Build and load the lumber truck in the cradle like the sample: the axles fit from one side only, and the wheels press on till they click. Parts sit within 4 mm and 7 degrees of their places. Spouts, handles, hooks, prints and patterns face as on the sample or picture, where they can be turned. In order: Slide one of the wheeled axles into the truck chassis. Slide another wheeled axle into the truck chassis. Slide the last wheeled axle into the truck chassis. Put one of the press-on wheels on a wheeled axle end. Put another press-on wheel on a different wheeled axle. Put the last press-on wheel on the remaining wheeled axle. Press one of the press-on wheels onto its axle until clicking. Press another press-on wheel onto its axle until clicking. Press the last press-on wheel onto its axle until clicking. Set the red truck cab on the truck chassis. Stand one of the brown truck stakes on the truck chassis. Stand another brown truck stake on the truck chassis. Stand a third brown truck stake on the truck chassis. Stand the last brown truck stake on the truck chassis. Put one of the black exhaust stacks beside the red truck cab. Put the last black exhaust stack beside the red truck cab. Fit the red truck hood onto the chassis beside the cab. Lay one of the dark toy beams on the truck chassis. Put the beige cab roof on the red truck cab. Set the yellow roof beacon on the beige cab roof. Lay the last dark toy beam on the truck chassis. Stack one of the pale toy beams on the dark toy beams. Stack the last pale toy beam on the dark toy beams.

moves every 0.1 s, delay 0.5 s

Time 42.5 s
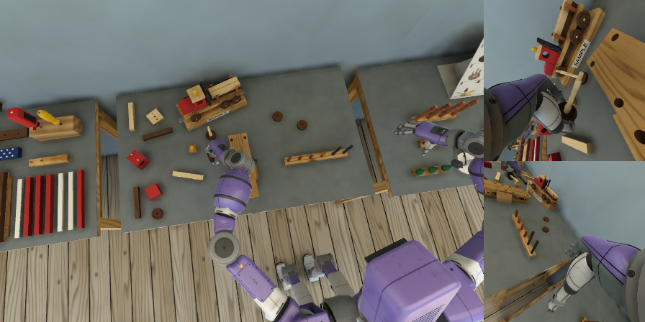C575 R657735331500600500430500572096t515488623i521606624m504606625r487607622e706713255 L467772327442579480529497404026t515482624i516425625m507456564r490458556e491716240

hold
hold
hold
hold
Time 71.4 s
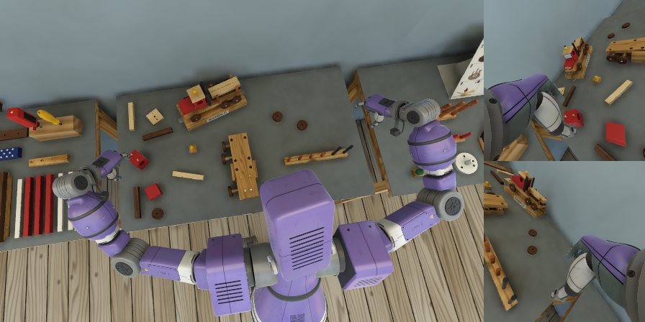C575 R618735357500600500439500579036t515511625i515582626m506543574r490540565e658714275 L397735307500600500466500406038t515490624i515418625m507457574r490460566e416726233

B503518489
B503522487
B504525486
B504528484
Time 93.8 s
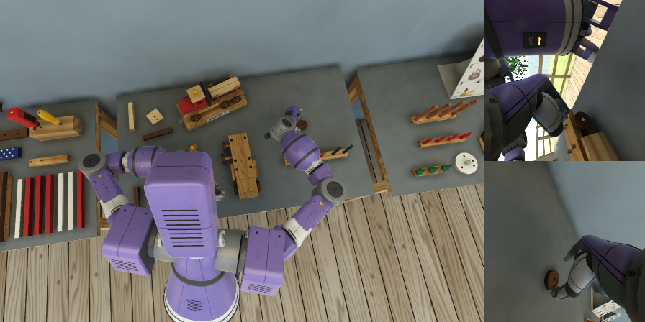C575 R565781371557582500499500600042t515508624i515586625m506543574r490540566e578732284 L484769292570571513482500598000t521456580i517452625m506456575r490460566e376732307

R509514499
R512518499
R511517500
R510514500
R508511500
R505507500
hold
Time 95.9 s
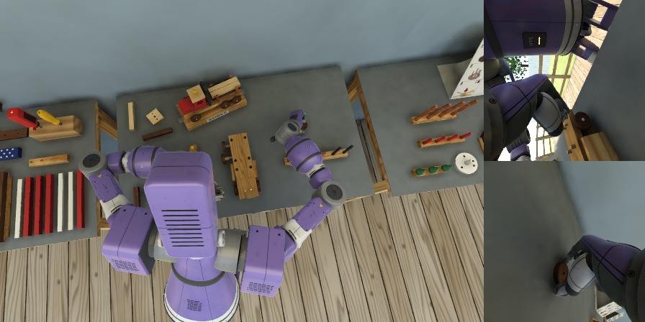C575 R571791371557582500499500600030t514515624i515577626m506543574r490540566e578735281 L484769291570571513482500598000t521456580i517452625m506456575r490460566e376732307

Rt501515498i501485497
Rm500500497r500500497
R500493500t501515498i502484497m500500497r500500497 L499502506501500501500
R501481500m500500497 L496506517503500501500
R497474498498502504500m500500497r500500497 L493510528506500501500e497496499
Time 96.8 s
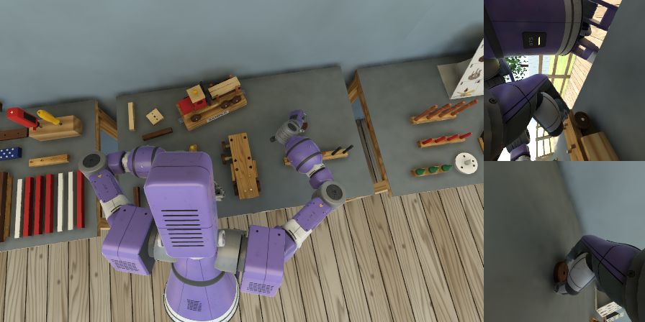C575 R571787371557582500499500600027t515517624i515574625m506543569r490541561e579734281 L483770295569571514482498598000t521456580i517452625m506456575r490460566e376732307

R478501484488508523500 L491514538508499501500
R479501484489507523500 L493511530507499501500
R479501484489507523500m500501499r500501499 L495509523506500501500
R479502483488508523500 L500506515504500501500e504498504
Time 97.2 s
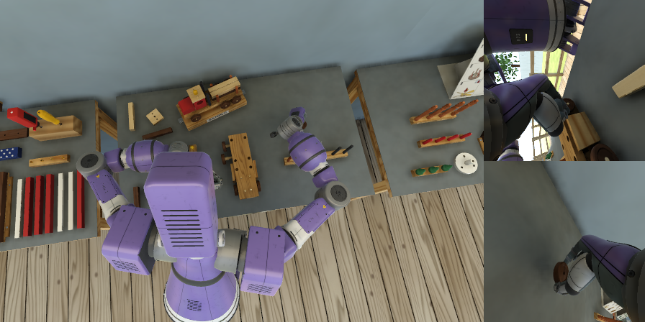C575 R566781367542590490504510599027t515517624i515574625m506543566r490541558e580730282 L480776309568570521483487598000t521456580i517452625m506456575r490460566e375731306

R479503483488508523500 L506503508
R479503483488508523500 L511500503
R479503483488508523500 L513500502
R478504483488507523500 L513500502
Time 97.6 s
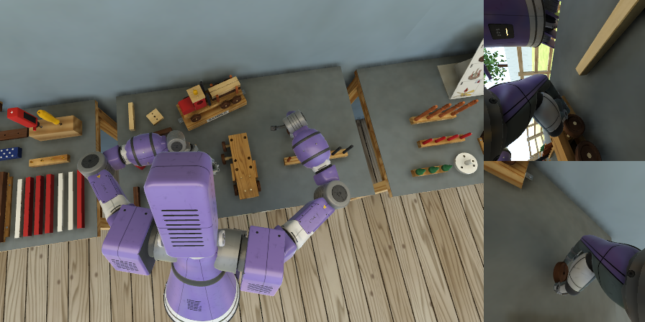C575 R555782359505595469509531595027t515517624i515574625m506544564r490542556e580731281 L476781325567569529483476595000t521456580i517452625m506456575r490460566e376732307

R479504484488507523500e501509494 L512500502
R479504483488507522500 L512500502
R479505482488508522500 L513500502
R476504483489508522500 L511499502
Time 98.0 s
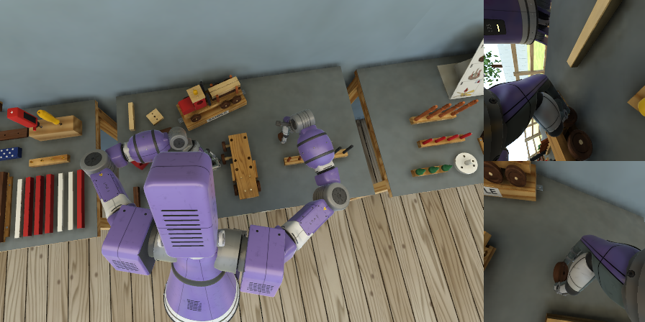C575 R546782352474586456507547588027t515517624i515574625m506544563r490543556e580734280 L479782327566568530483474595000t521456580i517452625m506456575r490460566e379732309

R475504484490507520500
R474504486493505515500 L501500500
R476502491497502507500
R482500496
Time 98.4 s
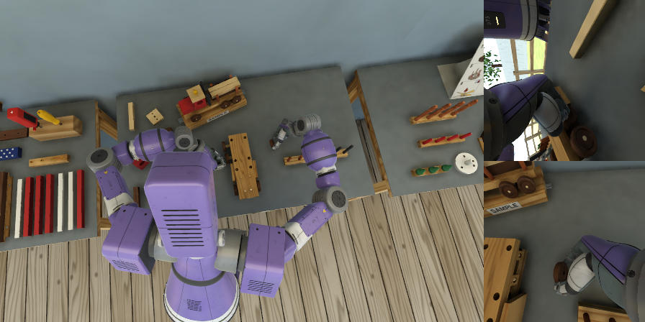C575 R534783343441560446496565576027t515517624i515574625m506544563r490543556e580739277 L485782328566569530483474595000t521456580i517452625m506456575r490460566e384734312

R492500499
hold
hold
R500500500
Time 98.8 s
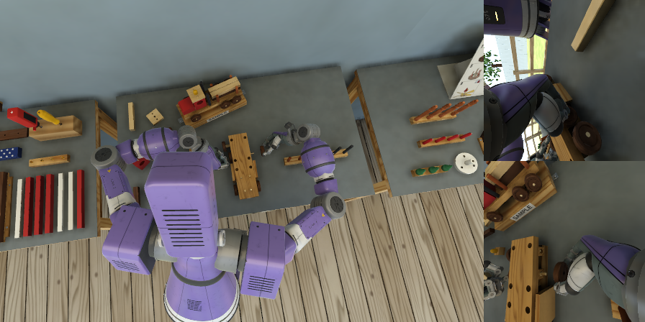C575 R524784338427541446488570570027t515517624i515574625m506544563r490543556e579745273 L486782328566569531483474595000t521456580i517452625m506456575r490460566e385734313

hold
hold
hold
R499500500
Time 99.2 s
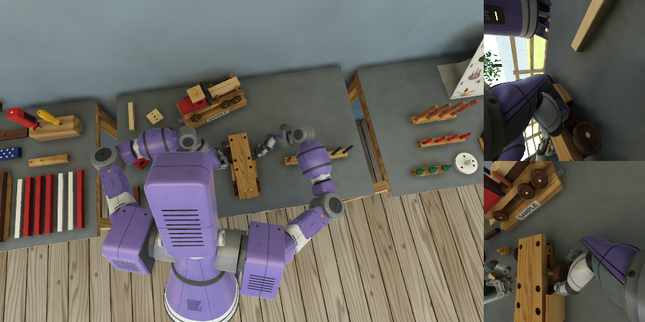C575 R521784337427541446487570570027t515517624i515574625m506544563r490543556e579745273 L486782328566568531483474595000t521456580i517452625m506456575r490460566e385734313

R497499499
R495499499499500501500
R495500499
R494500499
R494500499
R495500499
R495500499
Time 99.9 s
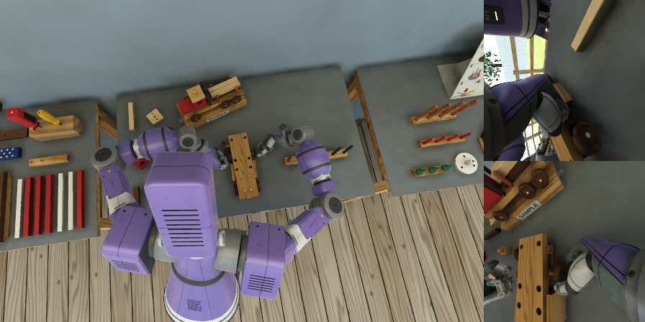C575 R520783337427540445487571570027t515517624i515574625m506544563r490543556e579745273 L486782328566568531483474595000t521456580i517452625m506456575r490460566e385734313

R494500499
R494500499
R496500499
R498500500
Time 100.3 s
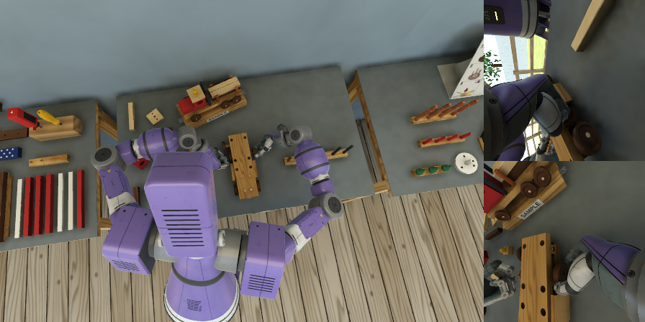C575 R517784336426540445487571569027t515517624i515574625m506544563r490543556e578746273 L486782328566568531483474595000t521456580i517452625m506456575r490460566e385734313

hold
hold
hold
hold
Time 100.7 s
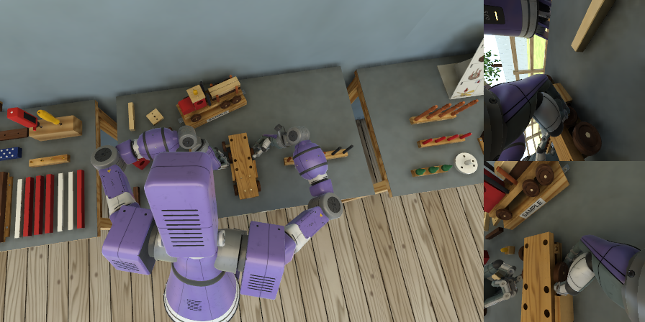C575 R515784336426540445487571569027t514518624i515574625m506544563r490543556e578746273 L486782328566569531483474595000t521456580i517452625m506456575r490460566e385734313

L494493499
L486485498
L480477497e482484493
L480473496e482482493
L487473498
L495479499
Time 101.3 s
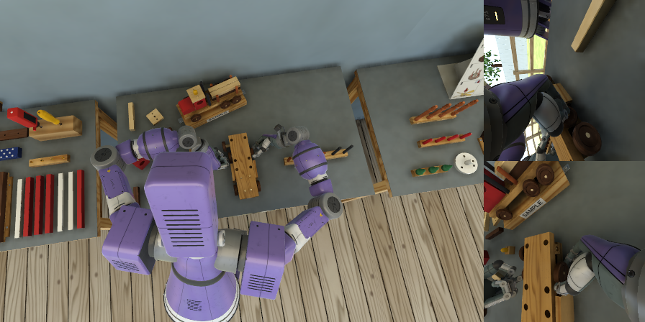C575 R515784336426540445487571569027t514518624i515574625m506544563r490543556e578746274 L484780328566568531483474595000t521456580i517452625m506456575r490460566e384733312

L500487500
hold
L500500500
hold
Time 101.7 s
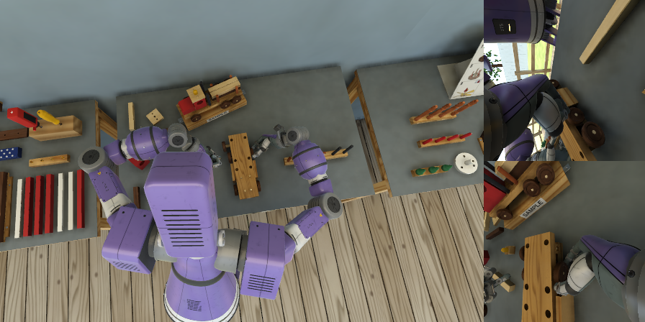C575 R515784336426540445487571569027t514518624i515574625m506544563r490543556e578746274 L478771327566568531483474595000t521456580i517452625m506456575r490460566e377727309

hold
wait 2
L500500501
L498499504499498501500
Rt503515497m500501499 L494497511498494501500
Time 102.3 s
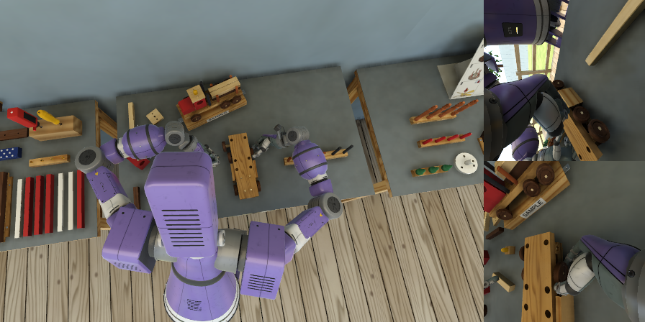C575 R515784336426540445487571569027t514517624i515574625m506544563r490543556e578746274 L478768327566568531483474595000t521456580i517452625m506456575r490460566e377726310

L488495519497488502500e494503494
L482494526495483503500e492507491
L475494532493479503500e491508489
L466492537492475503500e487506486
L457491541490470504500e485506484
Rt500515497 L448490541489466504500e485504483
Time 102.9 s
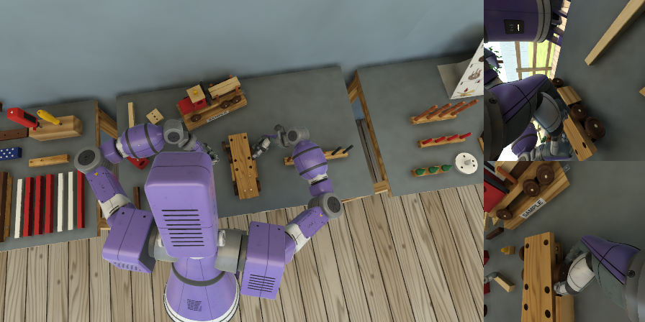C575 R515784336426540445487571569027t516518624i515574625m506545562r490543556e578746274 L474766333561571536472477593000t521456580i517452625m506456575r490460566e375726309

L438488540487463504500e483504480
L429486537485460503500e483503478
L422486531484458502500e483502477
L419484524484458501500e482498476
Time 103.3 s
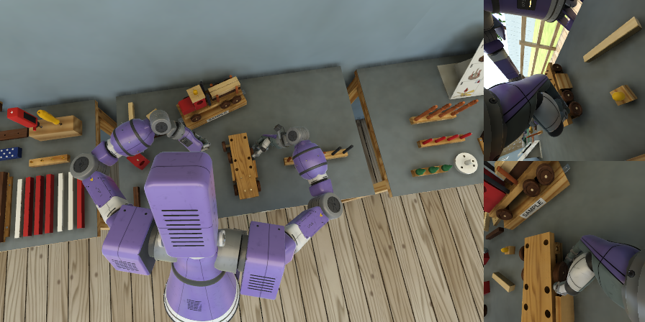C575 R515784336426540445487571569028t516518624i515574625m506545562r490543556e578746274 L461764347544578544444485582000t521456580i517452625m506456575r490460566e371729303

L417483516484458500500e483495477
L415479510485457499500e484493477
L420478503486459498500e485492477
L424477497486461497500e487490480
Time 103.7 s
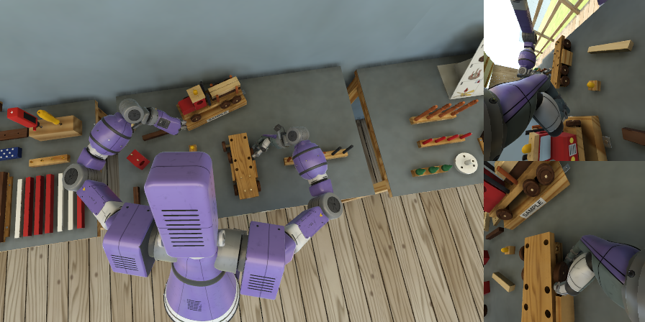C575 R515784336426540445487571569028t515518624i515574625m506545562r490543556e578746274 L426758363512590542406497534000t521456580i517452625m506456575r490460566e364730294

L433477492488464496500e489490482
L442477490490468495500e490488484
L450478489491471495500e492489487
L459479489493476496500e494491490
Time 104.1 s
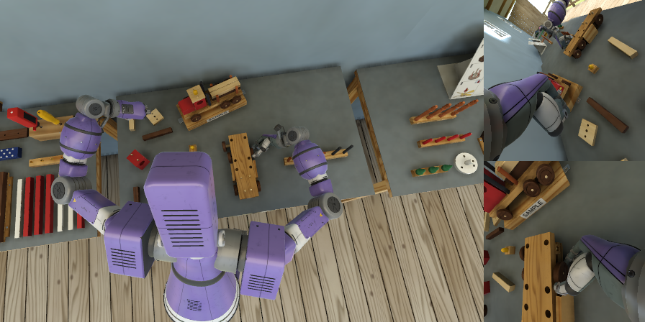C575 R515784336426540445487571569027t515518624i515574625m506545562r490543556e578746274 L391749365495597522404501474000t521456580i517452625m506456575r490460566e357727284

L469483490494481497500e496493492
L478488492496485497500e496493493
L485491494497490498500e497493495
L492495497e499497498
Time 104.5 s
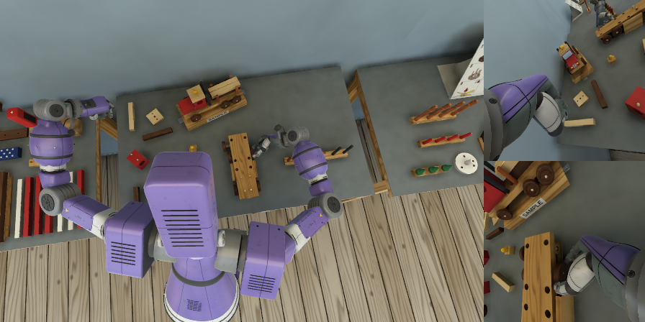C575 R515784336426540445487571569027t515518624i515574625m506545562r490543556e578746274 L369741360496600507422502437000t521456580i517452625m506456575r490460566e353723278

L498498500500499500500
hold
hold
hold
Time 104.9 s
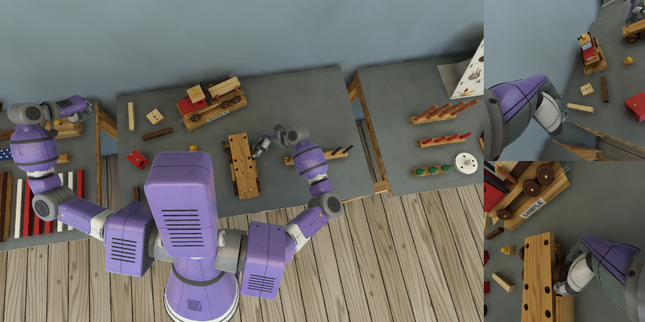C575 R515784336426540445487571569027t515518624i515574625m506545562r490543556e578746274 L359735356500600500438500421000t521456580i517452625m506456575r490460566e351720275

Rt500508499i501492499
R500499501t500501500i500499500
Rt500499500i500501500
Rt500499500i500501500
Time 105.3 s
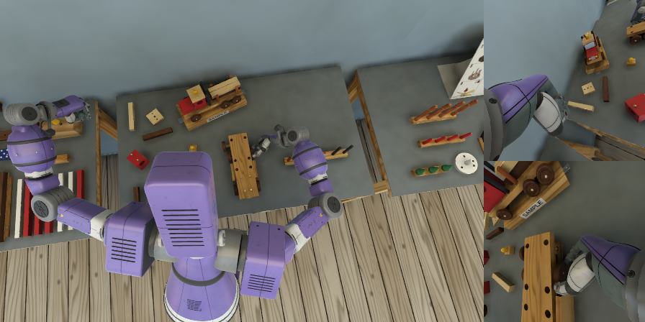C575 R515784336426540445487571569027t515518624i515574625m506545562r490543556e578746274 L358735356500600500439500421000t521456580i517452625m506456575r490460566e351720275

Rt500498500i500502500
Rt500498500i500502500
Rt500493500i500508500m500499504r500499503
R501499501t500493500i500508500m500498507r500499505
R508496505m500498507r500499506
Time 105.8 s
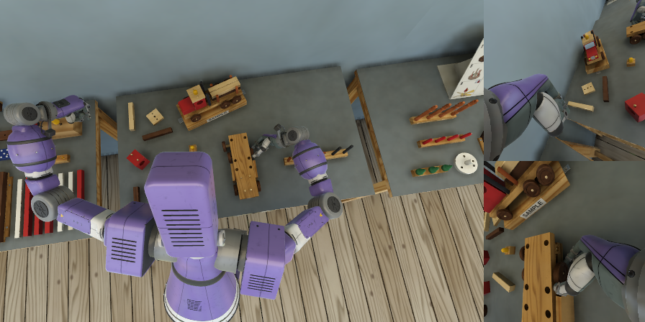C575 R515783336426540445487571569030t515516624i515576626m506545562r490543556e578746274 L358735356500600500439500421000t521456580i517452625m506456575r490460566e351720275

R516491510501499500500m500500507r500499506
R521484514502498500500i500501500m500500505r500499505
R518476513503496500500
R502463503508492500500
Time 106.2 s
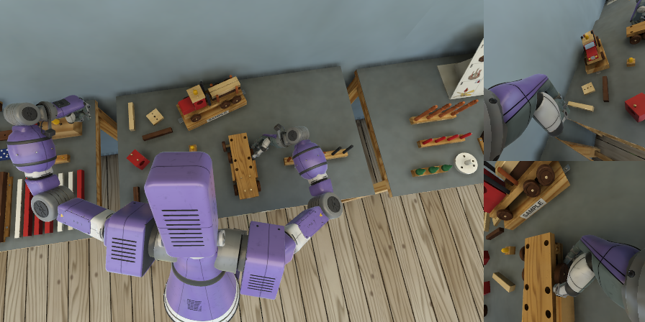C575 R515783336426540445487571569037t515511624i515582626m506545565r490542557e578746274 L358735356500600500439500421000t521456580i517452625m506456575r490460566e351720275

R484454490512488501500m500500501r500500501e508485500
R475450483514486501500e508485498
R473451481514486501500e505487501
R470456480516484502500e502491503
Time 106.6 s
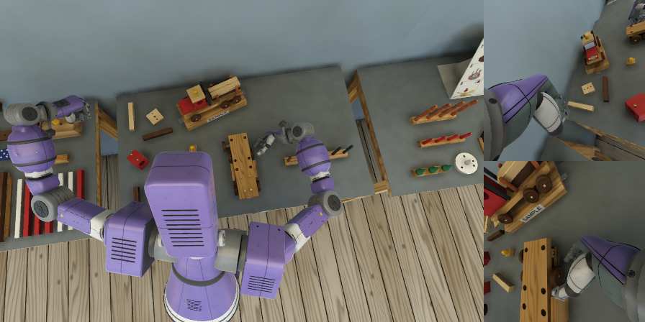C575 R522778341427541445485570570042t515508624i515585626m506543573r490541565e577743277 L358735356500600500439500421000t521456580i517452625m506456575r490460566e351720275

R467463478517482502500
R465474476519481502500
R465487476519481502500
R465495476519481502500
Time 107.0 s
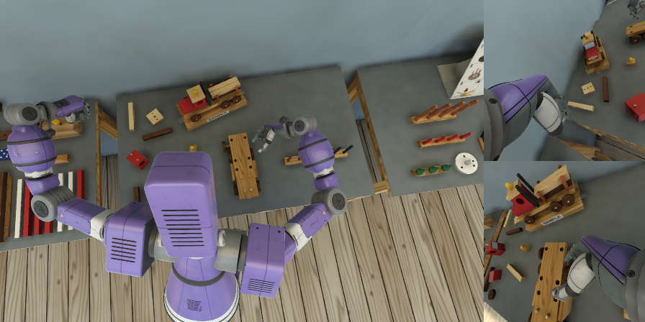C575 R516760337437550441472556578042t515507624i515586626m506543574r490541566e580737277 L358735356500600500439500421000t521456580i517452625m506456575r490460566e351720275

R465497476518481502500
R465498475518481502500
R464499474519481502500
R465499475519481502500
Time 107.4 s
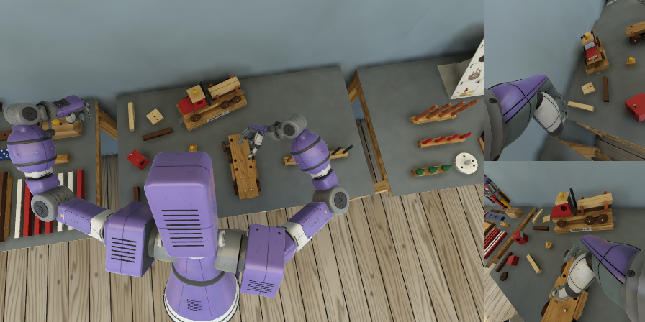C575 R501747326453567442447532579042t515507624i515586626m506543574r490541566e579736280 L358735356500600500439500421000t521456580i517452625m506456575r490460566e351720275

R465499474519480502500
R465499474519481502500
R466499475519482502500
R465499474519481502500
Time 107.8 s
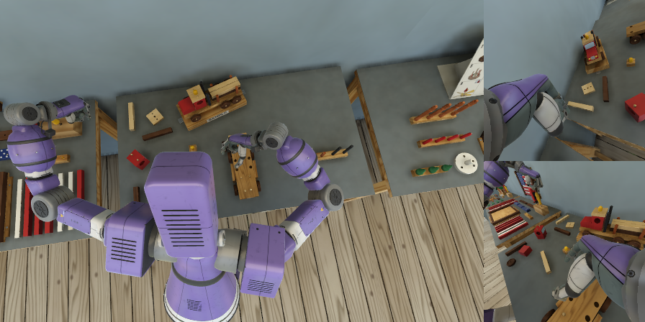C575 R489746317465579449429513569042t515507624i515586626m506543574r490541566e575739283 L358735356500600500439500421000t521456580i517452625m506456575r490460566e351720275

R466499474519481502500
R466499474519481502500
R465499473519480502500
R466500473519481502500
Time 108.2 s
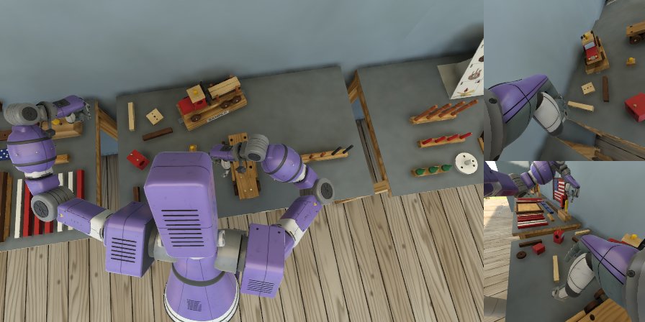C575 R473746305476591467410492544042t515508624i515586626m506543574r490541566e567742289 L358735356500600500439500421000t521456580i517452625m506456575r490460566e351720275

R466500473519481502500
R466500474519481502500
R466500474519480502500
R467504474519481502500
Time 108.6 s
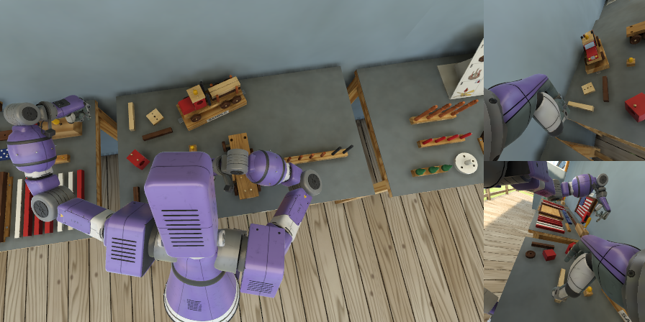C575 R460746296479597485403482517042t515508624i515586626m506543574r490541566e555743297 L358735356500600500439500421000t521456580i517452625m506456575r490460566e351720275

R468510474519481502500
R469523475518482502500
R471535477517483502500
R474545479516485502500
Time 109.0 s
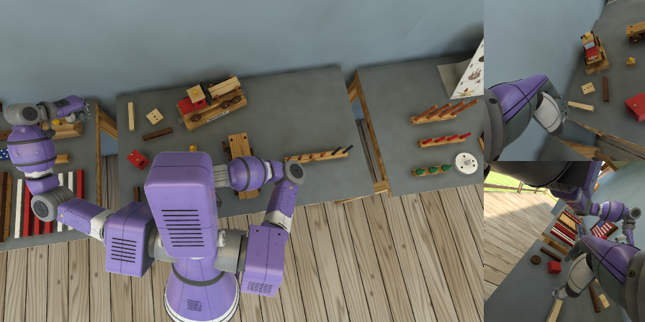C575 R444746284477597509404479480042t515508624i515586626m506543574r490541566e539741304 L358735356500600500439500421000t521456580i517452625m506456575r490460566e351720275

R476550481515486501500
R478549483513487501500e486525486
R481545485511488501500e489535477
R485536488508491501500e492537474
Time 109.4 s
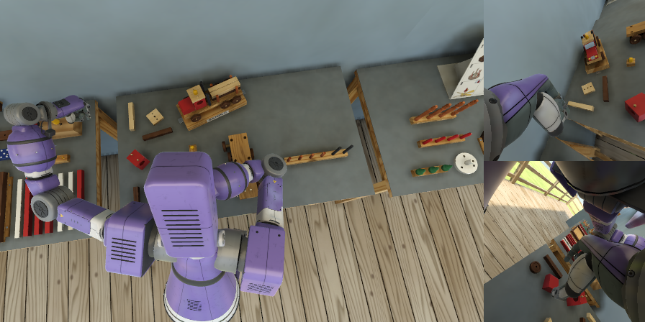C575 R431755274470591527414486451042t515508624i515586626m506543574r490541566e525743306 L358735356500600500439500421000t521456580i517452625m506456575r490460566e351720275

R490527491506494501500e495529477
R495514495504497500500e498515487
R498505498501499500500
R500500501501500500500
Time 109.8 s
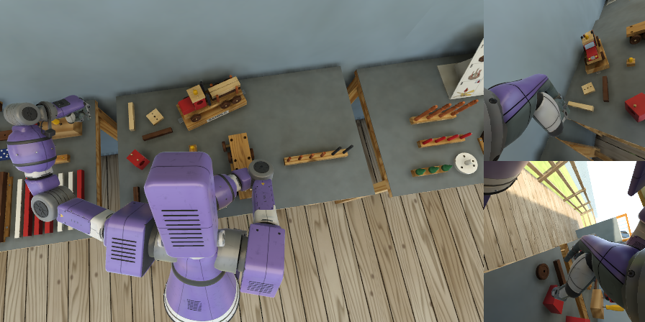C575 R422772268463585537424495435042t515508624i515586626m506543574r490541566e518754300 L358735356500600500439500421000t521456580i517452625m506456575r490460566e351720275

R500500501
hold
hold
hold
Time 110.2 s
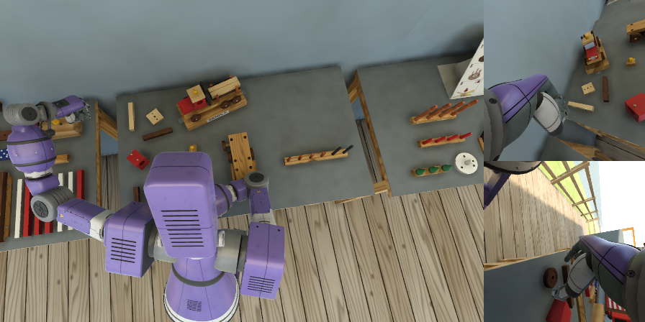C575 R418780266459582541429500430042t515508624i515586626m506543574r490541566e517760295 L358735356500600500439500421000t521456580i517452625m506456575r490460566e351720275

Re501495504
Re500483513
Re498472521
Re497467523
